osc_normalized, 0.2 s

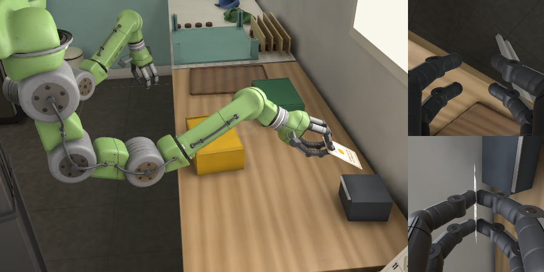R 735 -312 1060, 76 -37 -53, -48 23 -85, 0, tips 18 -5 146, 18 6 146, -18 5 145, -18 -6 146. L 460 417 1001, 16 4 -99, -26 97 0, 30, tips 18 24 147, 18 -23 146, -18 -23 146, -18 23 147. Base. Camera 60 -1029 1711, 34 77 -55, 91 -42 -3

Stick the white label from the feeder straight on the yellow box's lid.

[-0.132, 0.252, 0.016, -0.003, -0.006, 0.027, 1.00, 0.000, 0.000, 0.000, 0.000, 0.000, 0.000, 0.000, 0.000, 0.000, 0.000, 0.000, 0.000, -0.002, 0.002, 0.000, 0.000, 0.000, 0.000, 0.52, 0.000, 0.000, 0.000, 0.000, 0.000, 0.000, 0.000, 0.000, 0.000, 0.000, 0.000, 0.000, 0.000, 0.000, 0.000]
